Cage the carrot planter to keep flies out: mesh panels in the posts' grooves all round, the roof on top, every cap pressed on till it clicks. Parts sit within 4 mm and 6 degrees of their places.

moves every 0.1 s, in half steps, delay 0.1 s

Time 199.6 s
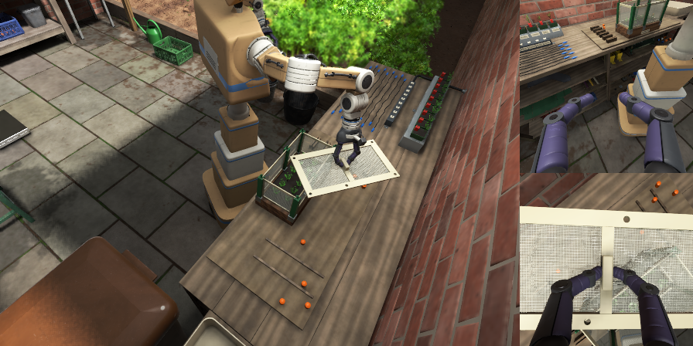C552 R587687415504594467401500487009t500489644i500514646e538601427 L528708666538551423410500456038t500528646i500473646e460642688

R464494523500572500500e536460538
R464496523501570502500e533462540
R466498522501570502500e529464539
R464502523500570500500e526470536
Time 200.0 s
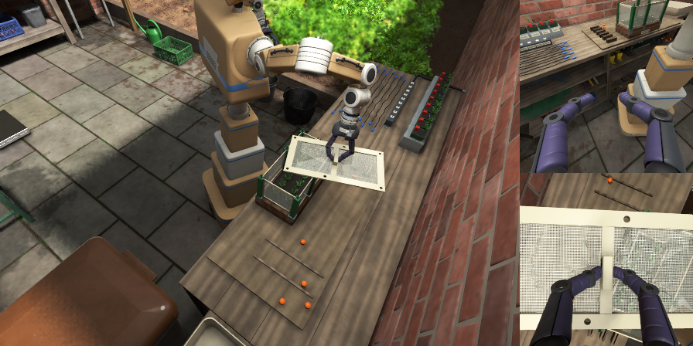C552 R580687420486594469408499538009t500489644i500514646e544593435 L528708666538551423410500456038t500528646i500473646e460642688

R465504520500570500500e517482522
R463504522502572499500e509498508
R463506522502572499500e504500502
R463508519501568502500e499506496
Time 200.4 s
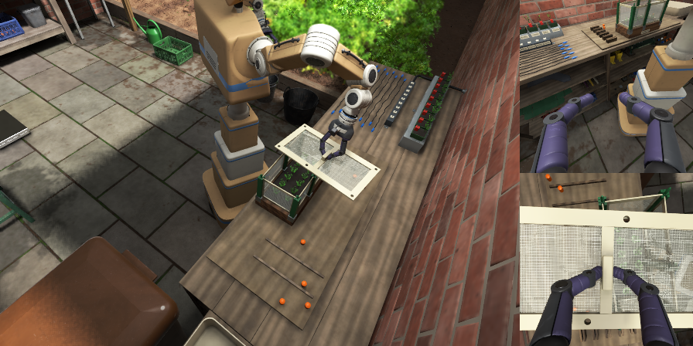C552 R573688425473594480439499579009t500489644i500514646e546591438 L528708667538551423410500456038t500528646i500473646e460642688

R463510519501570502500e491514484
R463512522500570500500i500450458
R463514522500570500500
R462518520501570502500
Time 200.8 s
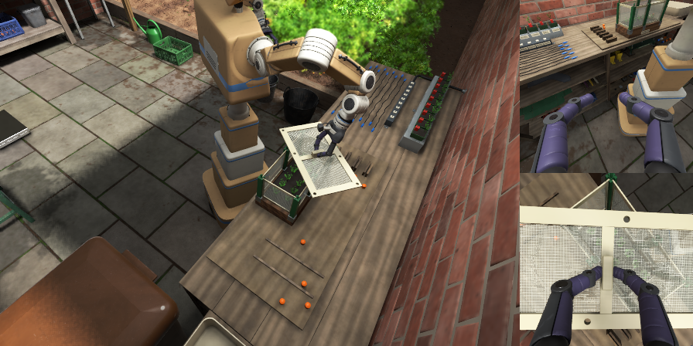C552 R566691429467594494479499598009t500489644i500514646e544593434 L528708667538551423410500456038t500528646i500473646e460642688

R462520520501570502500
R463524522500568500500
R465528520500564500500
R469530516500556500500
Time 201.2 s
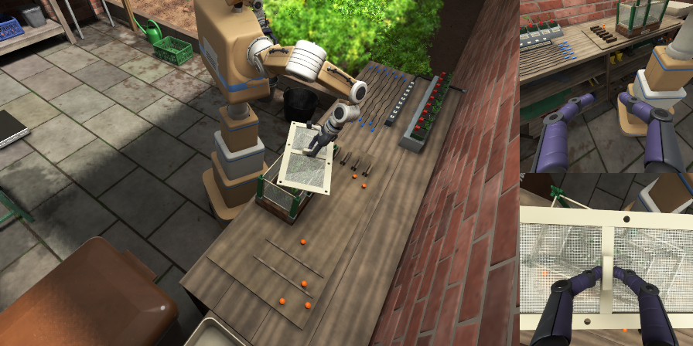C552 R558697435469594513536499593008t500489644i500514646e533599426 L528708666538551423410500456038t500528646i500473646e460642688

R478528511500538500500
R487524506500522500500
R494512502
R497502500
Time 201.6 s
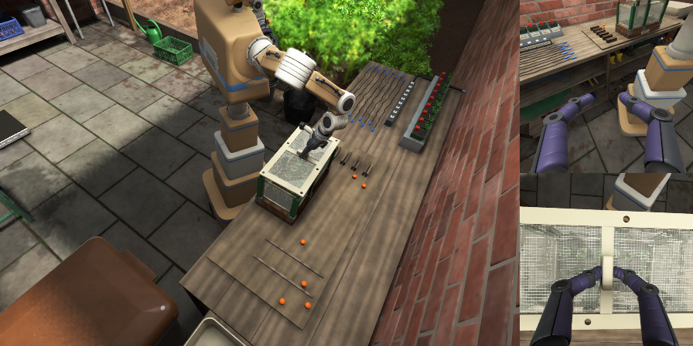C552 R554703437473594521558499582008t500489644i500514646e530602424 L527708666538551423410500456038t500528646i500473646e460642688

R497498500500500500500
hold
hold
R496496498502500499500
R493496498
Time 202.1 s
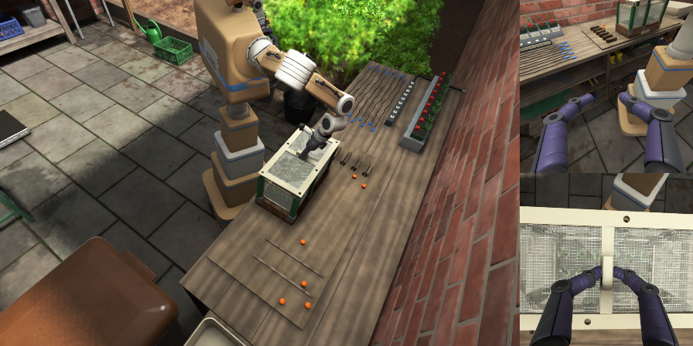C552 R554703437473594521558499582008t500489644i500514646e530602424 L528708666538551423410500456038t500528646i500473646e460642688

R493500498
R497506500
R500508500
R499508498
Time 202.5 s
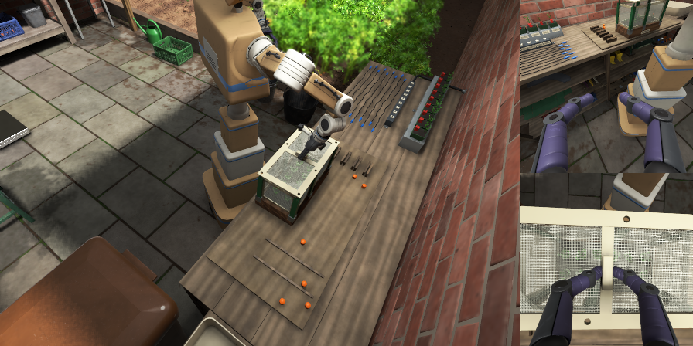C552 R553704437473594522558498582008t500489644i500514646e529603424 L527708666538551423410500456038t500528646i500473646e460642688

R496508498
R497508500
R497506500
R497506500
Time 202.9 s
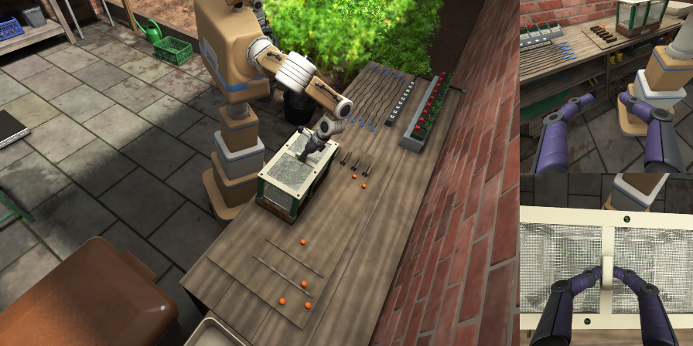C552 R554707437473594522558498582008t500489644i500514646e530604423 L528708666538551423410500456038t500528646i500473646e460642688

R497508500
R498508501
R497508500
R497506500
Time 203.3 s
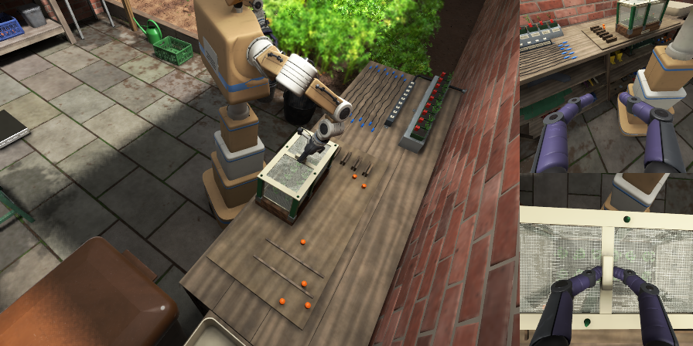C552 R553709437473594522558498582008t500489644i500514646e531605423 L528708666538551423410500456038t500528646i500473646e460642688

R497502500
R497496500
hold
hold
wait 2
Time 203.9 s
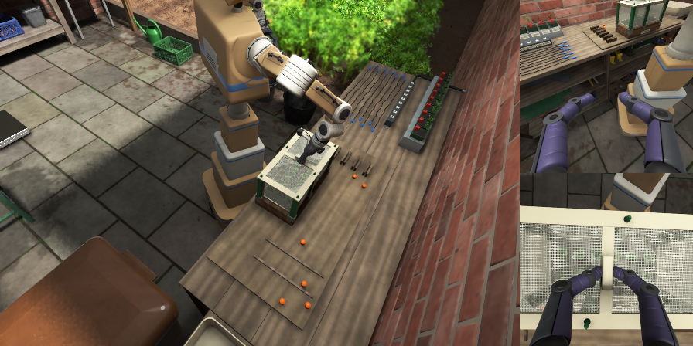C552 R553710437473594522558498582009t500488645i500514646e531605423 L528708666538551423410500456038t500528646i500473646e460642688

hold
R497498500t500530481i500454465
Rt500513494i500477489
R500498500t500499500i500500501
Rt500497500i500502500
Rt500496500i500505500
Rt500492500i500509500
Rt500490501i500509500
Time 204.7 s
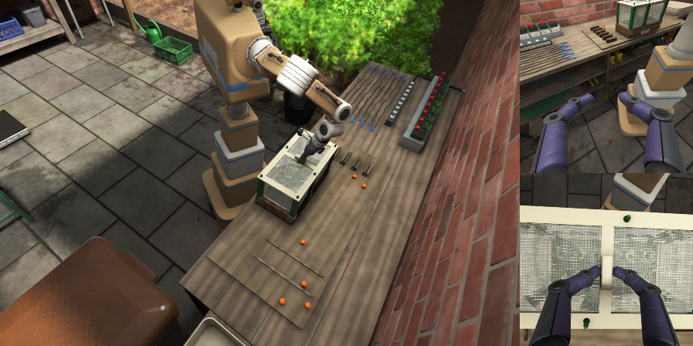C552 R554710437473594522558498582019t500483645i500518646e531606423 L527708666538551423410500456038t500528646i500473646e460642688

Rt500493501i500505500
Ri500502500
R496486498
R497472500
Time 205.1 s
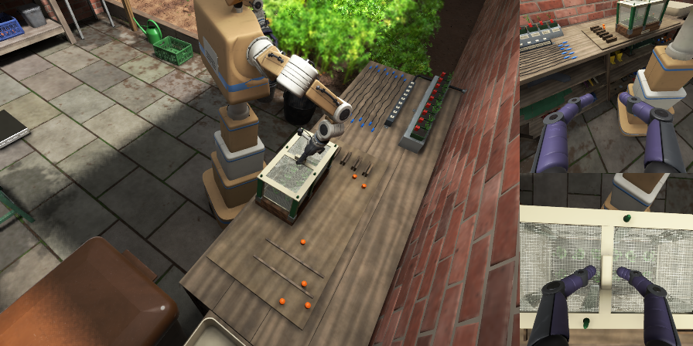C552 R554709437473594522558498582031t500476646i500524646e531605423 L528708666538551423410500456038t500528646i500473646e460642688

R500454500502500499500
R508440501502500496500t500498500i500501500
R540450503502496487500
R579470505502492477500t500499500
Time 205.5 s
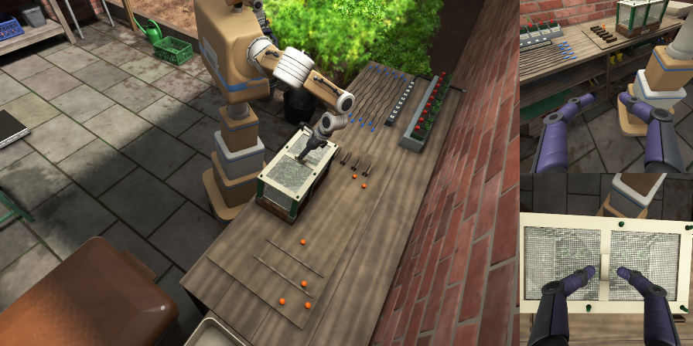C552 R557699437477595522557495582033t500475646i500524646e528600425 L527708667538551423410500456038t500528646i500473646e460642688

R606498506502490472500
R616518505501490470500
R620532504496490469500
R616540505492490470500
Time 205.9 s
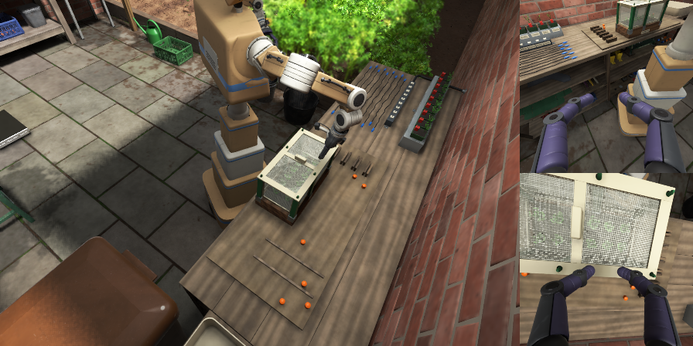C552 R582702438495598521548484586033t500474646i500524646e536606424 L528708666538551423410500456038t500528646i500473646e460642688

R614548506489488472500
R612552506488488474500
R613558508485488473500
R612562506482488473500
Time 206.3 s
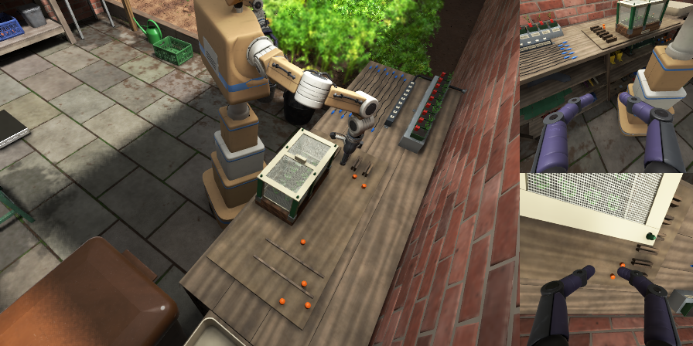C552 R607713440512598513537483591033t500474646i500524646e548623425 L528708667538551423410500456038t500528646i500473646e460642688

R603568503480488477500
R596574504479490479500e549634544
R589582510479490482500
R587588509479488482500
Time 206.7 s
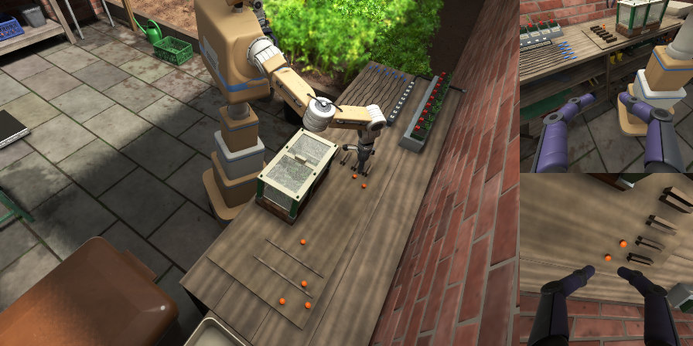C552 R628728440525597502528491596033t500475646i500524646e559649433 L528708666538551423410500456038t500528646i500473646e460642688

R570592508481490485500
R552588505484494488500
R531568502489496491500
R513546499
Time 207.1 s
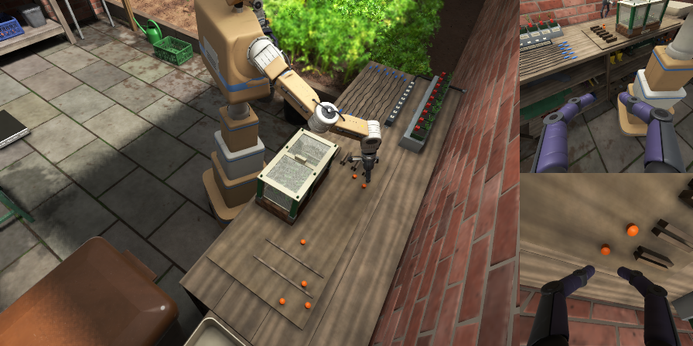C552 R639745441531595495522498597033t500475646i500524646e565659443 L528708667538551423410500456038t500528646i500473646e460642688

R502522499
R499506498496500498500
hold
hold
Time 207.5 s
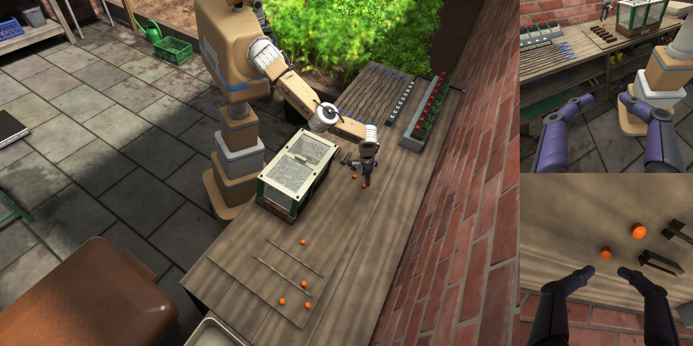C552 R641750441533594493521500598033t500475646i500524646e567663447 L527708666538551423410500456038t500528646i500473646e460642688

R497510500
R496524498
R496536498
R497538500t500506500i500495500
